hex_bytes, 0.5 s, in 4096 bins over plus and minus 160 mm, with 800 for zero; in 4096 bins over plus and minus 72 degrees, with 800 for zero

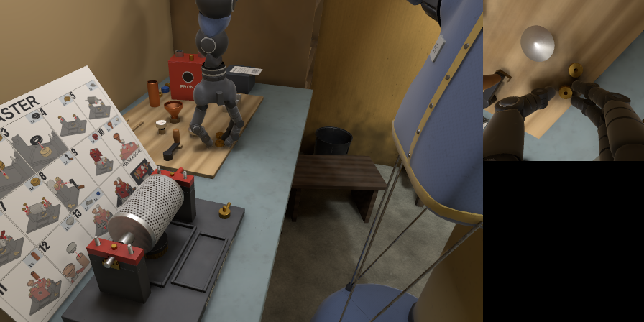R -53 457 813, 4 100 1, 94 -4 34, 28, tips 0 -26 177, 15 25 178, -15 24 178. Camera 1293, 1 55 84, 100 -3 0

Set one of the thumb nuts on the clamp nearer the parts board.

7FF7FF811800800800ECF80086A7FF8007AF7FF8007B07FF
